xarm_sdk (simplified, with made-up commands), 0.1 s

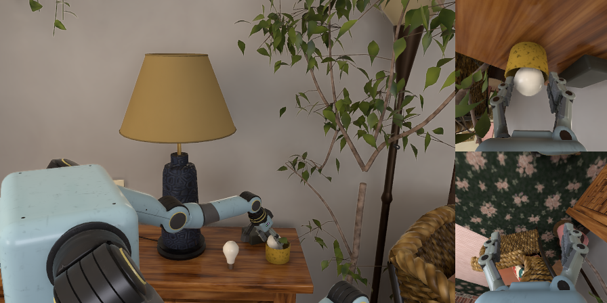R 514 -241 60, -1 0 -100, 0 100 0, 104. L 760 372 79, 55 9 -83, -17 99 0, 64. Camera -44 -745 812, 46 85 -27, 88 -47 1
right.set_servo_cartesian([513.8, -241.4, 59.8, -179.8, -0.8, 180.0])
right.set_gripper_position(850)
left.set_servo_cartesian([759.8, 372.3, 78.8, -179.8, 34.1, -170.4])
left.set_gripper_position(523)

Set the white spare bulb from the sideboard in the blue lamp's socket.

right.set_servo_cartesian([513.7, -241.3, 59.8, -179.8, -0.8, 180.0])
left.set_servo_cartesian([759.2, 372.5, 87.7, -179.8, 34.8, -170.4])
